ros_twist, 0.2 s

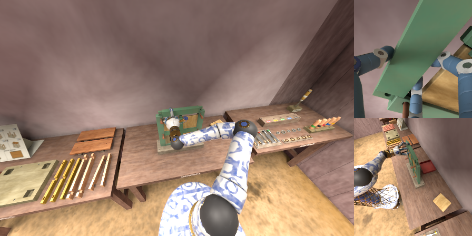R 638 68 406, 100 0 -3, -3 1 -100, 44, tips 0 -37 146, 19 18 144, -19 19 144. Base. Head -10 43. Camera 23 136 942, 72 -13 -68, -18 -98 0

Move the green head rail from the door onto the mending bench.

twist: {linear: {x: 0.002, y: -0.001, z: 0.033}, angular: {x: 0.02, y: -0.03, z: 0.00}}
gripper: {position: 0.029}
thumb: {thumb_x: 0.000, thumb_y: 0.000, thumb_z: 0.000}
index: {index_x: 0.005, index_y: -0.003, index_z: 0.001}
middle: {middle_x: 0.000, middle_y: 0.000, middle_z: 0.000}
cmd_vel: {linear: {x: 0.000, y: 0.000}, angular: {z: 0.00}}
head: {pan: 0.00, tilt: 0.00}
